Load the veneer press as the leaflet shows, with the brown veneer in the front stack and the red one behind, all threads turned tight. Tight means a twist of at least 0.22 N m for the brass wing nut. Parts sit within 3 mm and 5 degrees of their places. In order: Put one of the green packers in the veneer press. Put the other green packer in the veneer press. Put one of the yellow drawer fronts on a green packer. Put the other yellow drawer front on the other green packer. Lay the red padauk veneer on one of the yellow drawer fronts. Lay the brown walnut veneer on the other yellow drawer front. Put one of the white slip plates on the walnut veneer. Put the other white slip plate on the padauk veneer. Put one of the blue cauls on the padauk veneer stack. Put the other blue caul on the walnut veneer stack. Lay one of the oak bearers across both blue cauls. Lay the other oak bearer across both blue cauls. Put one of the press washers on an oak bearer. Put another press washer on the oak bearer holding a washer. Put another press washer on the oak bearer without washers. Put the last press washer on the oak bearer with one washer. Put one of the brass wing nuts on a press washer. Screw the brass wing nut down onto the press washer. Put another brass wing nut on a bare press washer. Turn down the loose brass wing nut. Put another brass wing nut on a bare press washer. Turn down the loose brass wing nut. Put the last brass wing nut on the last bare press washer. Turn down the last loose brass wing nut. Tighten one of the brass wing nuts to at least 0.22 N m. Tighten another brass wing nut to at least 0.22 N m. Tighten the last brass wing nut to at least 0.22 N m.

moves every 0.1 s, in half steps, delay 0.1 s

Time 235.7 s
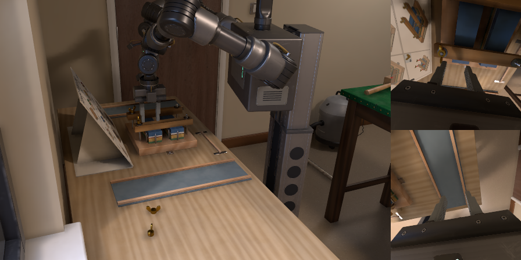C525 R446626679500600499466500594044e481540726 L459634561500600501595500531043e489534515

L451502523498492501500e483506541
L461500548498492501500e481504557
L483500560500494500500e483504553
L507500561500494500500
L531500539501492502500
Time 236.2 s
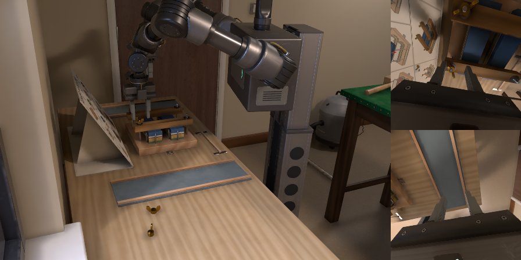C525 R446627679500600499466501594044e481540726 L452635571500600500593500537044e485536527

L547500515501492502500
L550500486500494500500
L543500459500494500500
L520500445500492500500
L499500442501492497500
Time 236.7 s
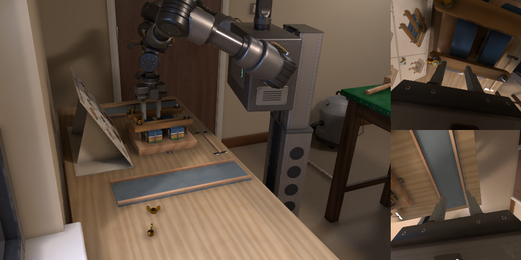C525 R446627679500600499466501594044e481540726 L461635566499600500590500544044e488534519

L475500459500492500500
L455500481500492500500
L448500511500492500500
L450500538500492500500
L471500556498492501500
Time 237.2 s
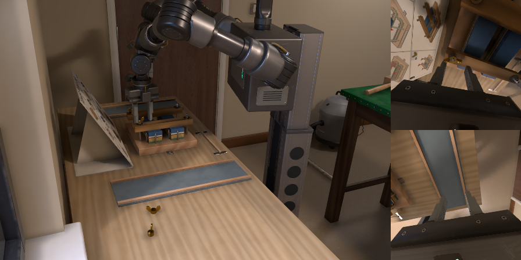C525 R446626679500600500466500594044e481540726 L452635565500600501587499550044e486537520

L493500561498492501500e487500555
L521500548501492502500e496496531
L542500526501492502500
L552500496500494500500
L550500471500494500500
